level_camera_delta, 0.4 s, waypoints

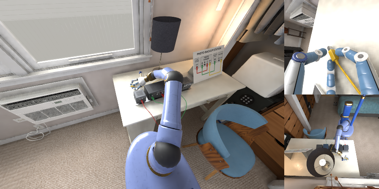R -90 637 676, -81 58 6, 58 81 -4, 23, tips 0 -21 146, 17 8 146, -17 8 146. Base. Camera 654, 0 75 66, 100 0 0

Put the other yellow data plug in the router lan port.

R501501498500500500477t500518492i478490489m522490488 B500500500
